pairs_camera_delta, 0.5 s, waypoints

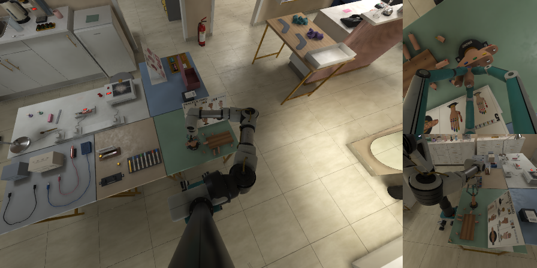R -67 38 1135, 0 37 93, -77 -59 23, 11, tips 0 -11 198, 8 5 199, -13 8 198. Base. Camera 1240, 0 -40 -92

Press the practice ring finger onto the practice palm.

position x=+0 y=+0 z=+1 rotation rx=+0.1 ry=+0.0 rz=+0.0 grip=+11 thumb thumb_x=+0 thumb_y=-7 thumb_z=+0 index index_x=+6 index_y=+4 index_z=+0 middle middle_x=-5 middle_y=+3 middle_z=+0 | base forward=+0 left=+0 turn_left=+0.0
